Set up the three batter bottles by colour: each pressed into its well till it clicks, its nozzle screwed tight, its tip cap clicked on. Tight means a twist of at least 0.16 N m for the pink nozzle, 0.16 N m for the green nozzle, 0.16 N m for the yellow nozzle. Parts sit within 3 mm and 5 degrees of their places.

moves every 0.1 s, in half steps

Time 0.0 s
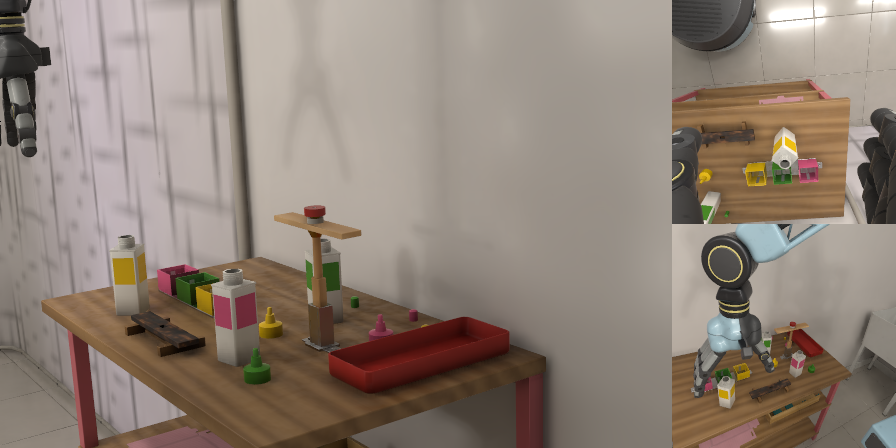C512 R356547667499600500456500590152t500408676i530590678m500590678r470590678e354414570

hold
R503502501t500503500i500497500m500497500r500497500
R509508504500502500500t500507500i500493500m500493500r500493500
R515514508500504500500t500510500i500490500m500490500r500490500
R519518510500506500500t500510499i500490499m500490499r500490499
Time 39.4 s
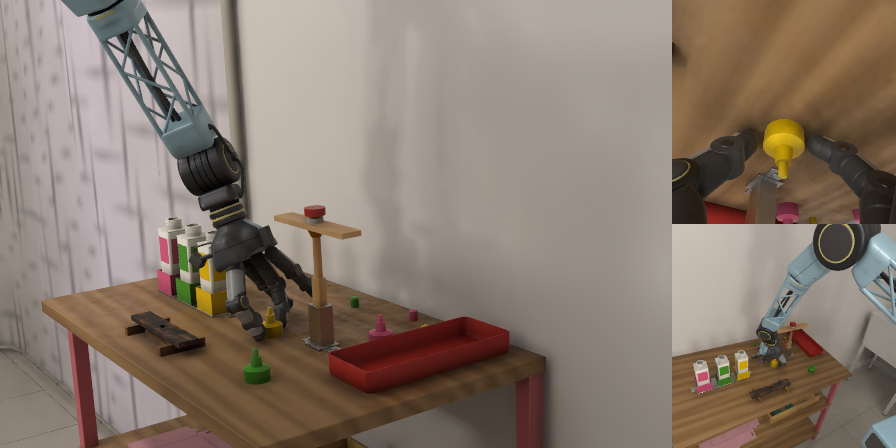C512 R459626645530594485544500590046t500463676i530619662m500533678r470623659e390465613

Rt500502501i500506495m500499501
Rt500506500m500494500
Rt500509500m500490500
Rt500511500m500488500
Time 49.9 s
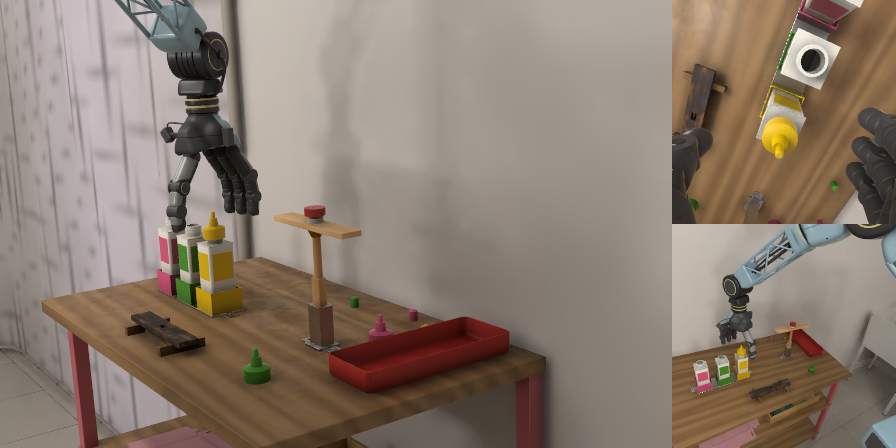C512 R433585685500600500556500583133t500420676i530576678m500576678r470576678e388449601

R502498499501440502500t500507500i500489500m500489500r500490500
R502498499500440500500t500507500i500489500m500489500r500489500
R500496500500440500500t500507500i500489500m500489500r500489500
R499498498500440500500t500508500i500489500m500489500r500489500
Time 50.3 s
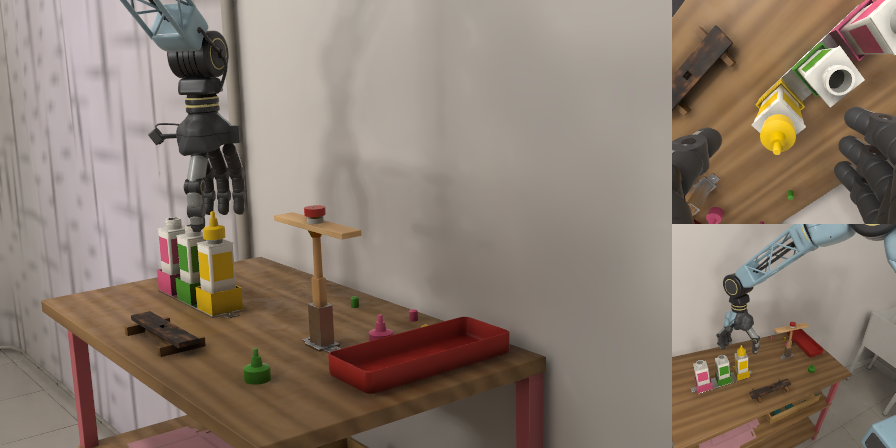C512 R433585685500600500515500599111t500428676i530563678m500563678r470563678e393449598

R502498499500440500500t500508500i500488500m500489500r500488500
R502498499500440500500t500509500i500488500m500489500r500488500
R500498500498440501500t500510500i500488500m500488500r500488500
R501498497498440501500t500510499i500488500m500488500r500489500
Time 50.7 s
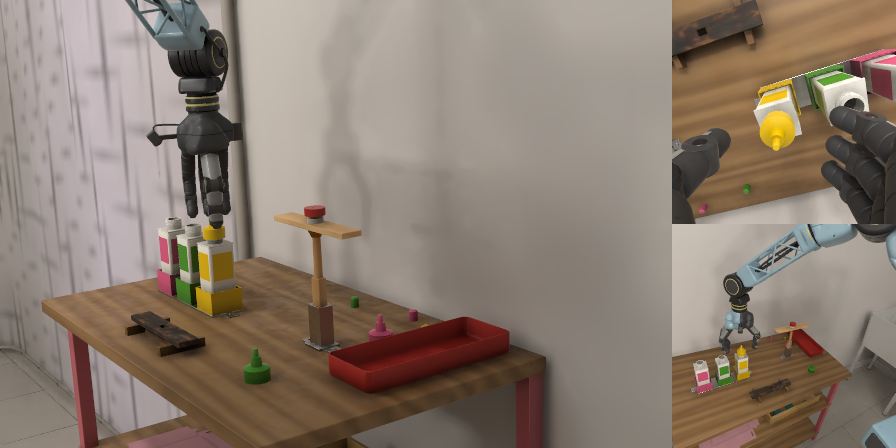C512 R433585684500600500471500596089t500437676i530549678m500550678r470549678e398450595

R501498497500440500500t500510499i500488500m500488500r500489500
R501498497500440500500t500510500i500488500m500489500r500488500
R499500498500440500500t500510500i500495500m500495500r500495500
R502500499500440500500t500511500i500495500m500495500r500495500
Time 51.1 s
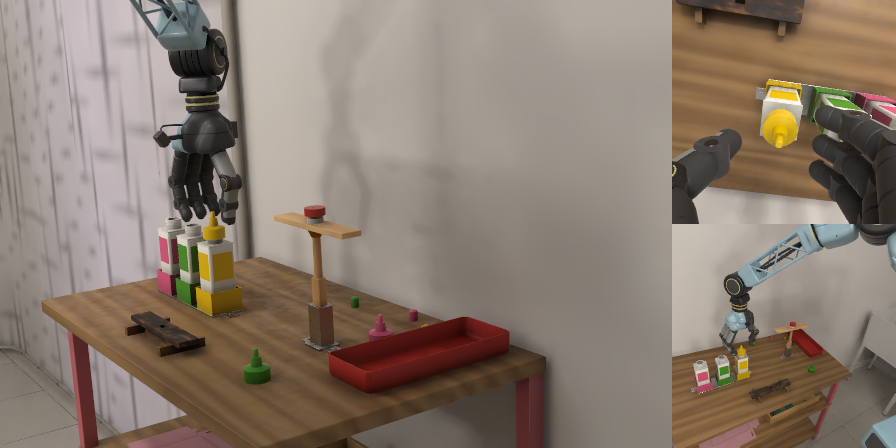C512 R433584684500600500433500574066t500448676i530536678m500537678r470537678e403451592

R501500497500440500500t500512500i500498500r500497500
R501498497500440500500t500512500
R501500497500440500500t500501500i500498500m500498500r500498500
R502502499498440501500t500502499i500497499m500497499r500497499
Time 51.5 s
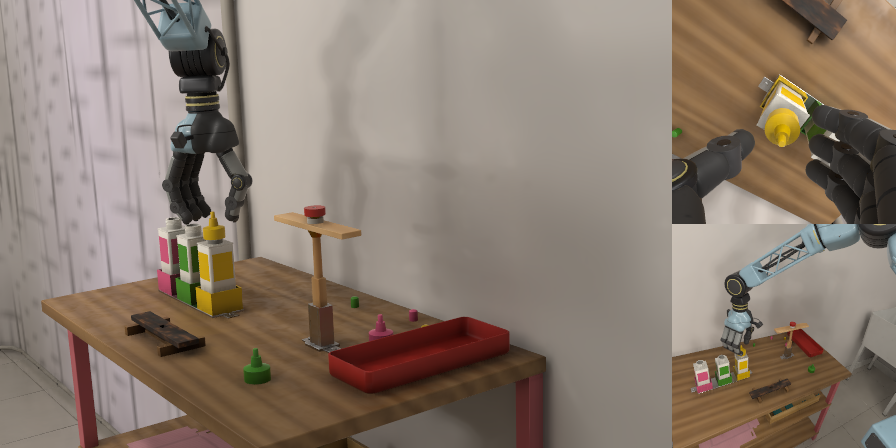C512 R433584684500600500407500538052t500459676i530534678m500535678r470534678e407452589

R502502499498440501500t500502500i500499500m500499500r500499500
R500502500500440500500t500501500
R499500498500440500500t500504500i500499500m500499500r500499500
R501500497500440500500t500501500i500501500m500501500r500501500
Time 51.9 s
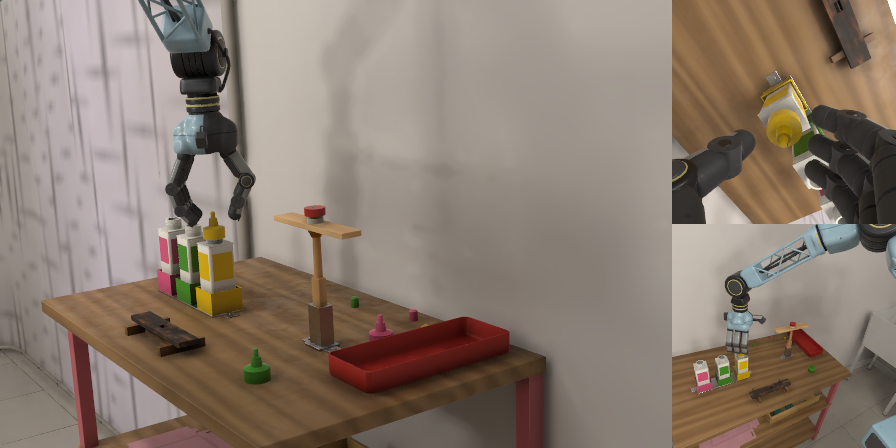C512 R433585684500600500400500495050t500460676i530533678m500533678r470533678e412455587

R502502499500440500500
R501504497501440502500t500503500i500499500m500499500r500499500
R499502498501440502500t500501500i500501500m500501500r500501500
R501500497500440500500t500501500i500499500m500499500r500499500
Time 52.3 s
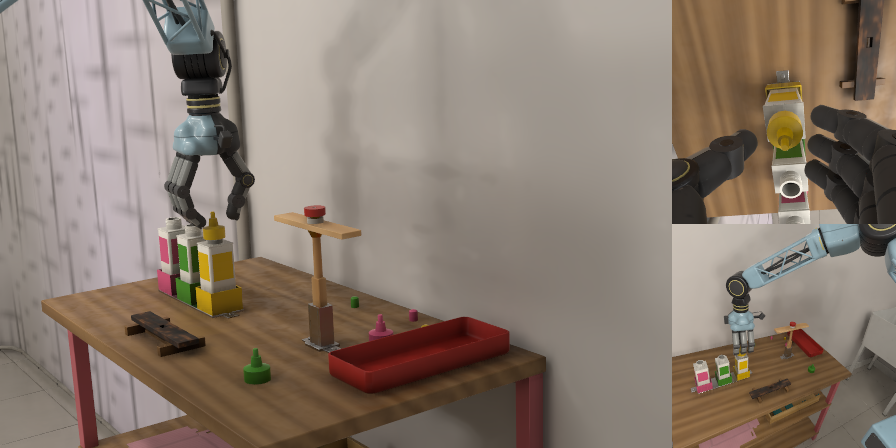C512 R434585683500600500412500452048t500462676i530533678m500533678r470533678e417458584

R499502498498440501500t500501500i500501500m500501500r500501500
R499502498498440501500
R502502499500440500500
R501502497500440500500t500501500
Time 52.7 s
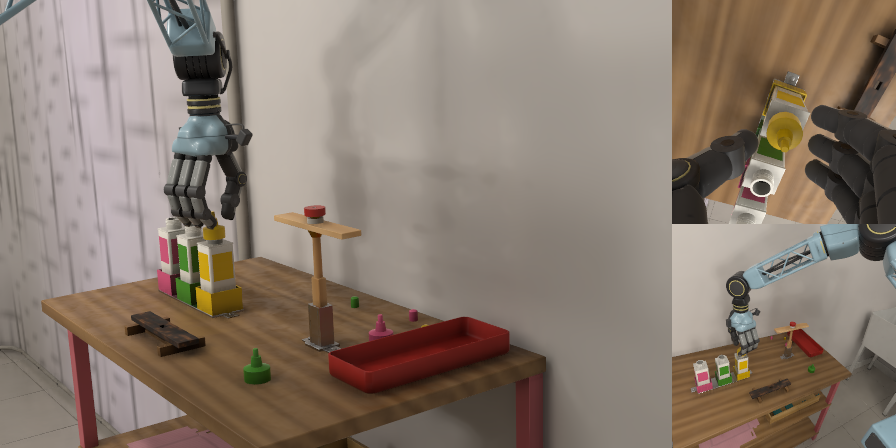C512 R434585683500600500441500419048t500463676i530534678m500534678r470534678e421461582

R501504497500444500500
R500504500500452500500
R500500500500466500500
R499498498500484500500
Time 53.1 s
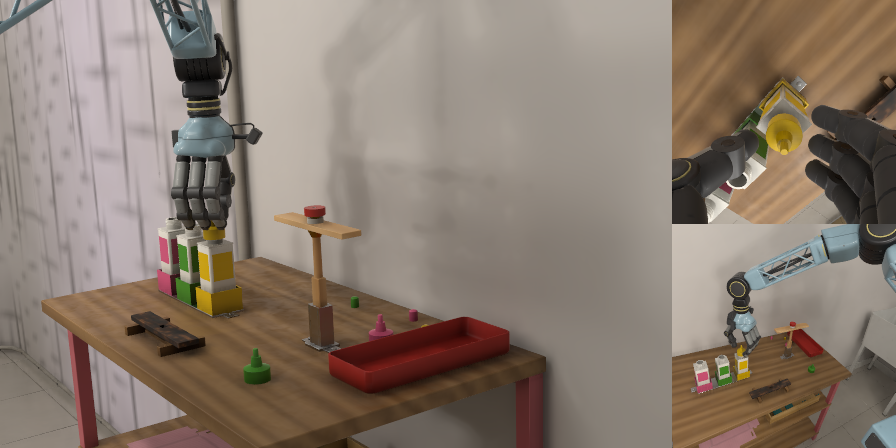C512 R434586683500600500473500404047t500463676i530534678m500534678r470534678e425464580

R501500497
hold
hold
R500514500t500501500m500499500r500499500
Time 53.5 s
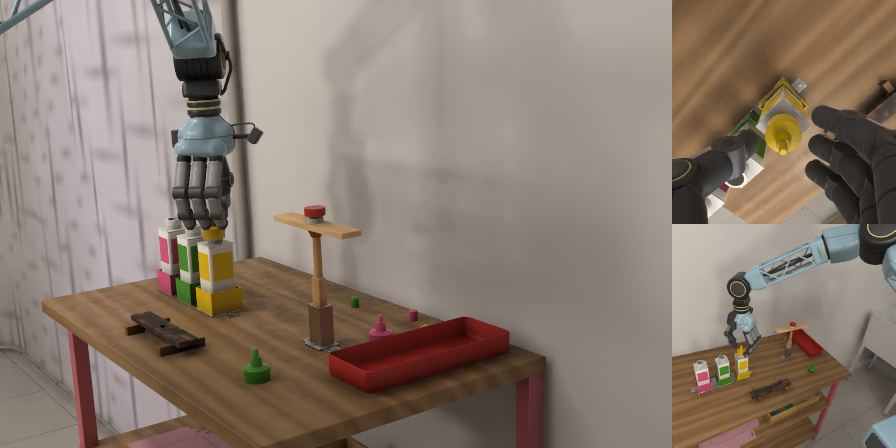C512 R434586683500600500474500403047t500463676i530534678m500534678r470534678e425464580

R500528500
R500528500
R501518502
R500506500
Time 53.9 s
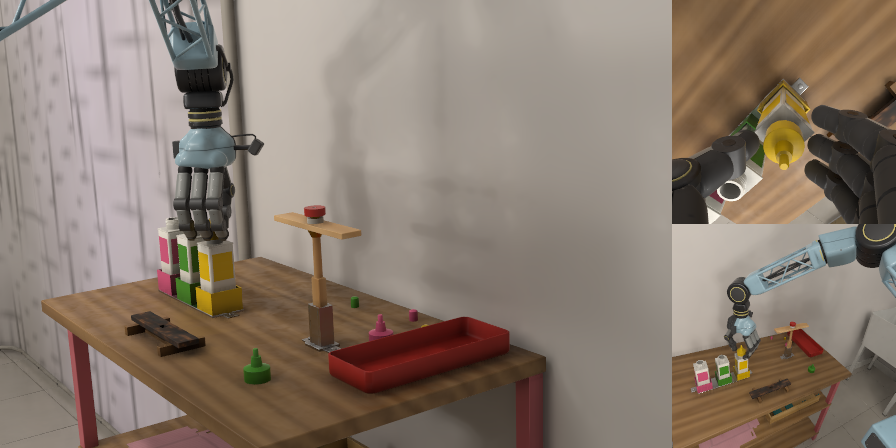C512 R434591683500600500474500403046t500464676i530534678m500534678r470533678e426466582

R500502500
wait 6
Rt500503500i500497500m500496500r500496500
Rt500507500i500494500m500493500r500493500
Rt500510500i500490500m500490500r500490500
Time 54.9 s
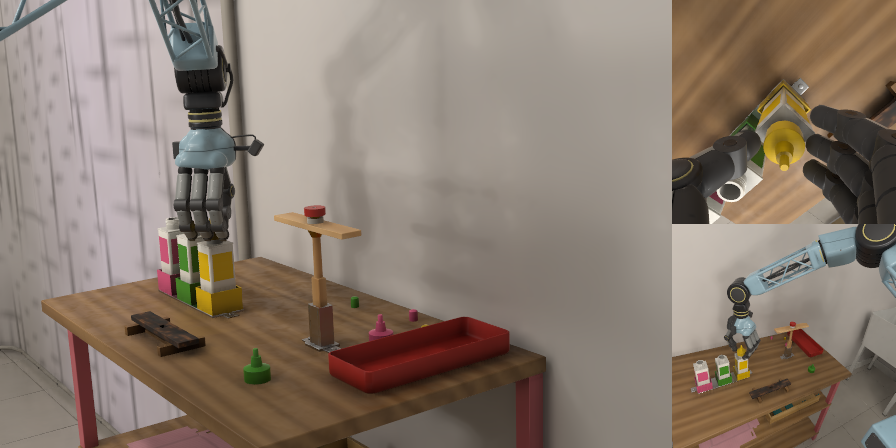C512 R434591683500600500474500403041t500466676i530532678m500530678r470530678e426466582

Rt500512500i500489500m500489500r500489500
Rt500499500i500489500m500500499r500495500
R498500501i500495500m500501499r500495500
Rt500502499i500499500m500496499r500499500
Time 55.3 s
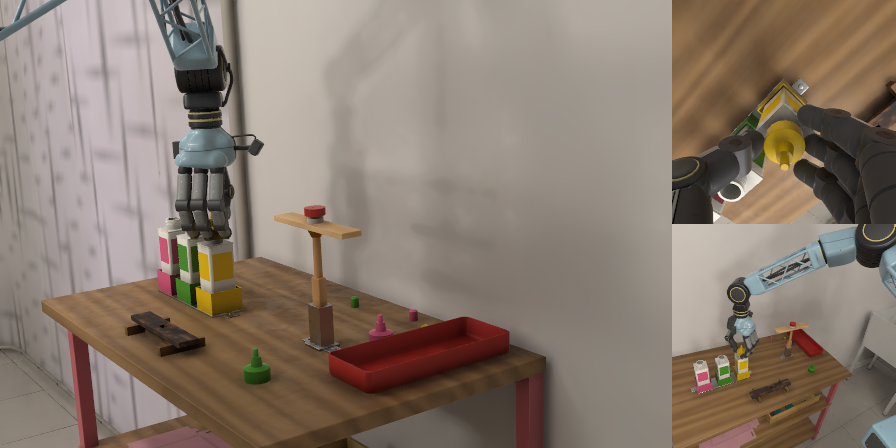C512 R434591683500600500474500403037t500469676i530520678m500530679r470521678e426466582

Rt500507499m500494499
hold
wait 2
R502498499500514500500
R502500499500530500500
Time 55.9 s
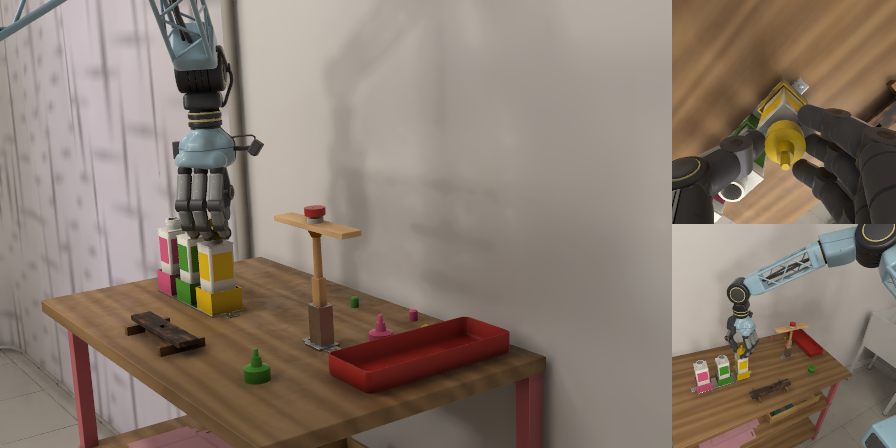C512 R434591683500600500471500404035t500471677i530521678m500529679r470520678e425466582

R501500497502556499500
R501498497502580499500
R499498498500592500500
R500500500500596500500
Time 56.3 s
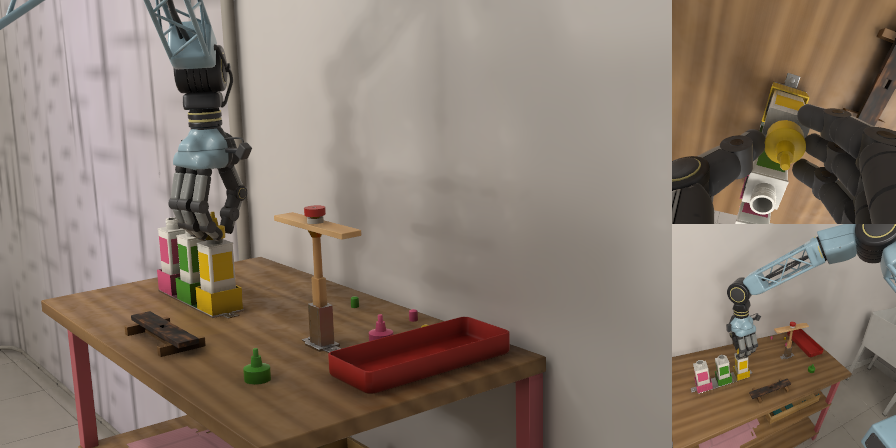C512 R434591683500600500427500431035t500471677i530521678m500529679r470521678e420462584

R500500500500596500500
R501498497502596499500
R501498497500596500500
R499498498500598500500
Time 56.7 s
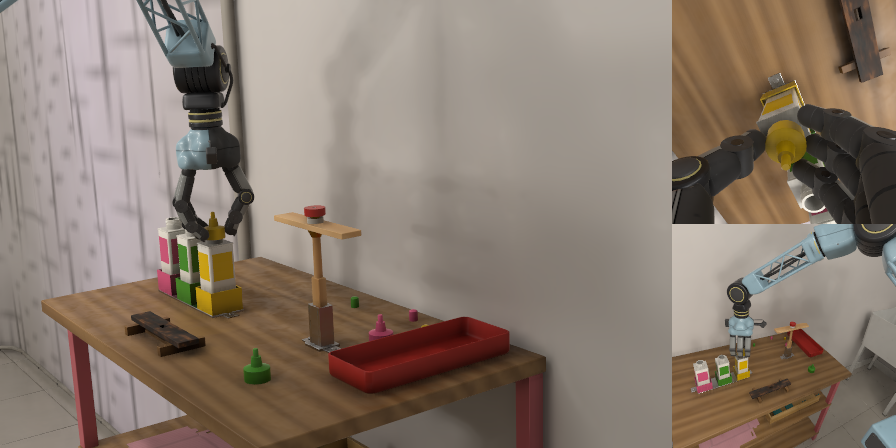C512 R434591683500600500400500495035t500471677i530521678m500530679r470521678e413458588

R499500498500598500500
R499498498501596497500
R499498498500596500500
R500498500500598500500
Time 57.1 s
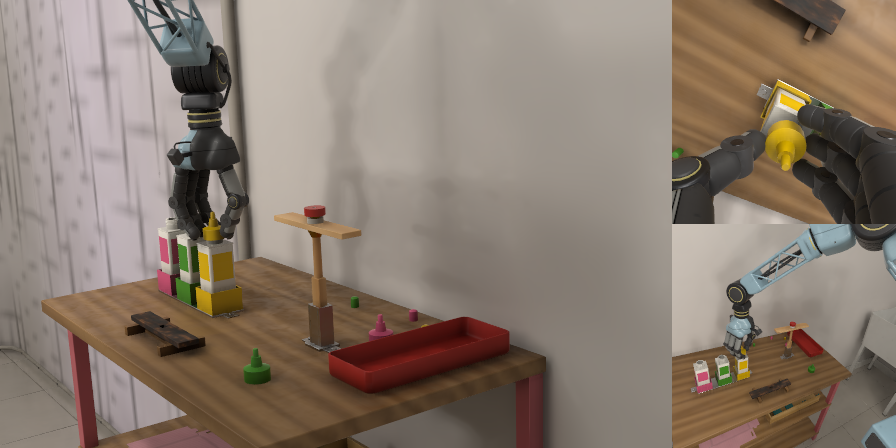C512 R434591683500600500421500561035t500471677i530521678m500530679r470521678e406454593

R500498500500600500500
R499498498501602497500
R500500500500602500500
R500498500500600500500
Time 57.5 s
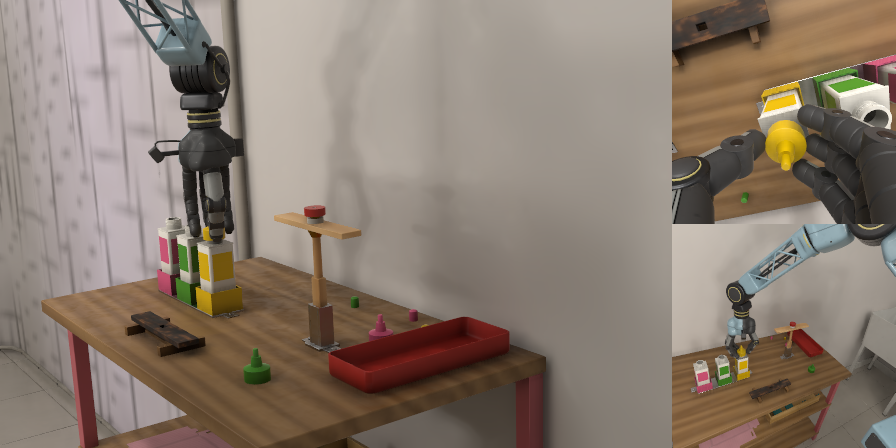C512 R434592682500600500482500598035t500471677i530521678m500530679r470521678e398452598

R500498500500600500500
R498498501502602499500
R497500499502602499500
R499500498500602500500
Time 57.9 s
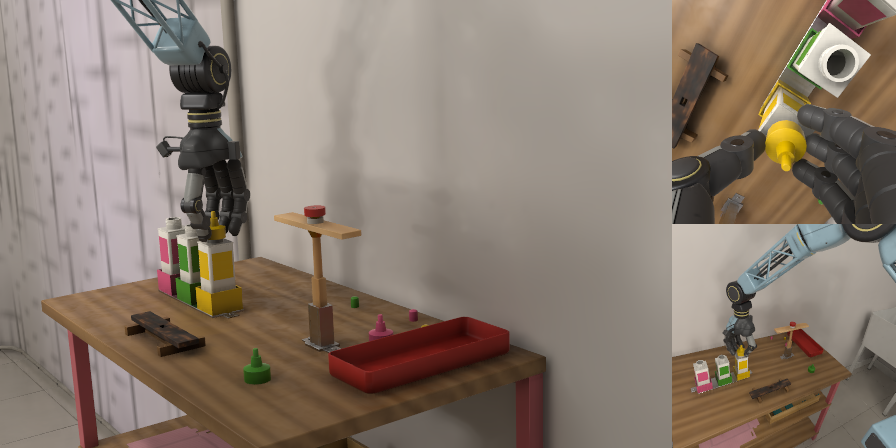C512 R433591683500600500553500585035t500471677i530521678m500530679r470521678e389451602

R500500500500600500500
R498500501500600500500
R498500501499602498500
R500498500499602498500
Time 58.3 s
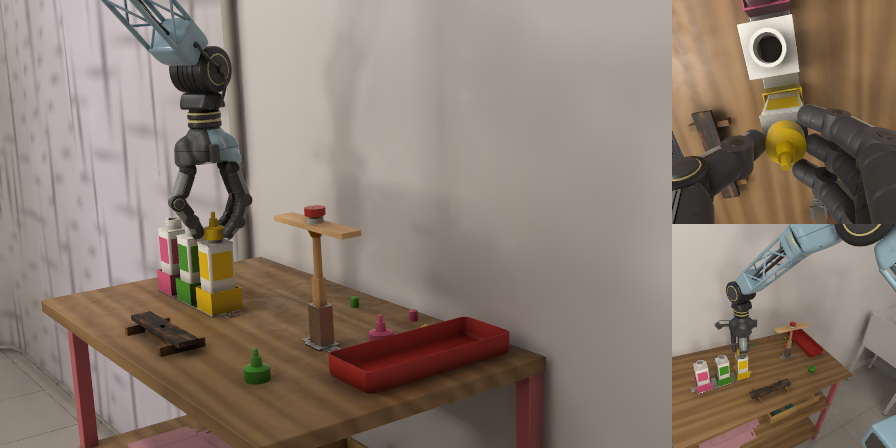C512 R433592683500600500596500527035t500471677i530521678m500530679r470521678e381452607

R500498500500600500500
R500500500500600500500
R500500500500602500500
R498500501500602500500
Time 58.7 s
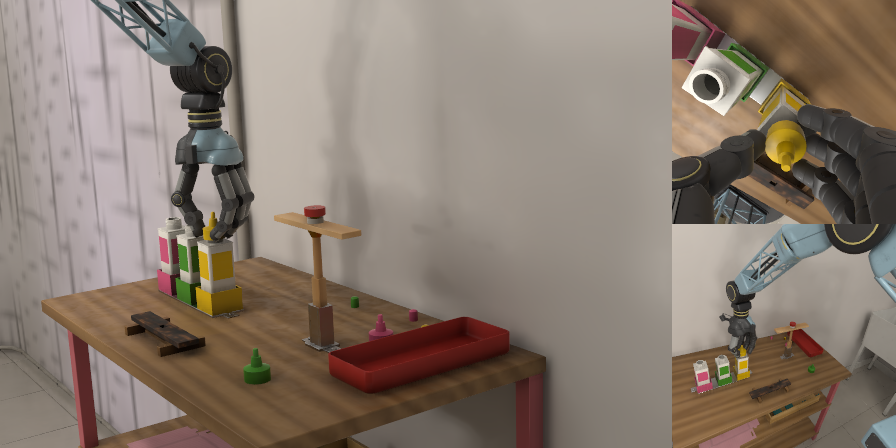C512 R433592683499600500589501455035t500471677i530521678m500530679r470521678e373453612

R500500500501602497500
R502500499501600497500
R500498500500598500500
R502500499500598500500
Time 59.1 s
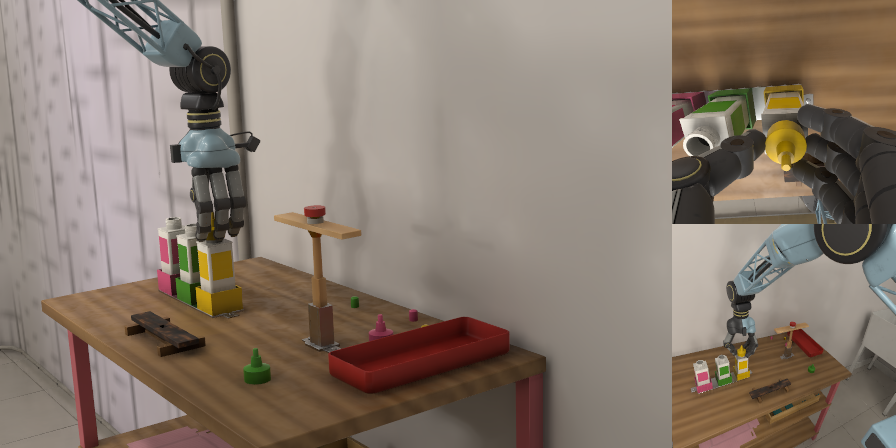C512 R433592683500600500537500407035t500471677i530521678m500530679r470521678e366456617

R500500500500598500500
R500500500500596500500
R502500499500596500500
R502500499500596500500e458526524
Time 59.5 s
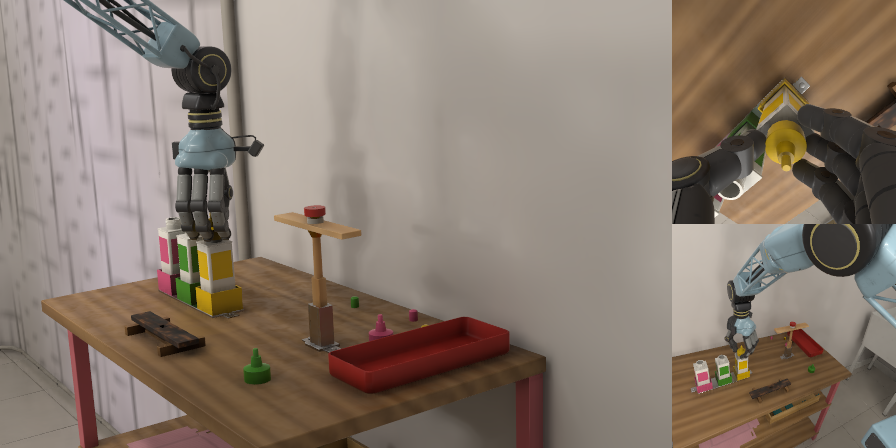C512 R434592683499600500467500406035t500471677i530521678m500530679r470521678e359460621

R500498500499586498500
R498500501499560498500
R502500499500534500500
R501500497500516500500
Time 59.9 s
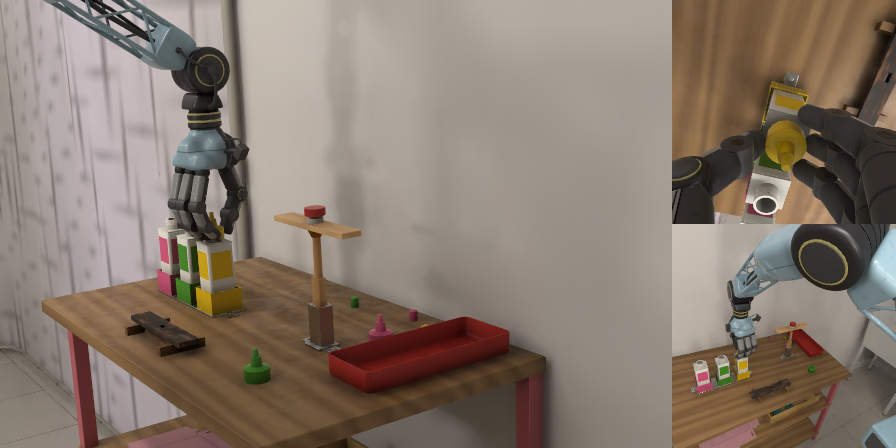C512 R434592683500600500428500430035t500471677i530521678m500530679r470521678e353464624

R499498498500504500500
hold
R502500499
hold
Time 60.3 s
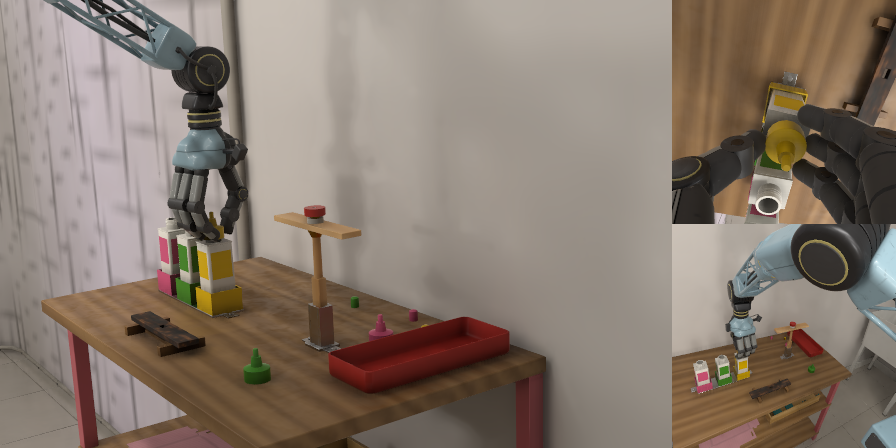C512 R434592683500600500427500432035t500471677i530521678m500530679r470521678e353464624

R499500498t500502499m500497499
Rt500501500m500499500
R499496498500494500500t500499500i500501500m500501500
R499490498500482500500r500501500
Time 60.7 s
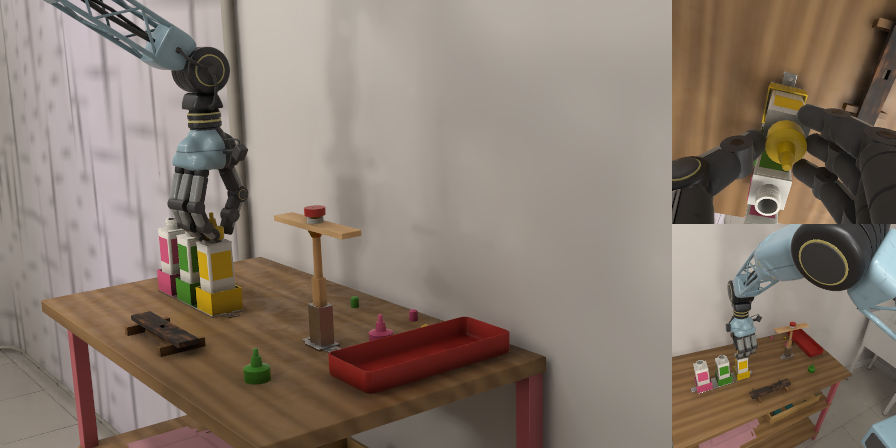C512 R434592683500600500428500431037t500471677i530521678m500531679r470521678e353464624

R499488498500460500500t500498500i500502500m500501500r500502500
R502492499500432500500i500502500m500501500r500503500
R502498499500410500500t500495500i500505500m500504500r500505500
R502500499500404500500t500493499i500511500m500506499r500511500
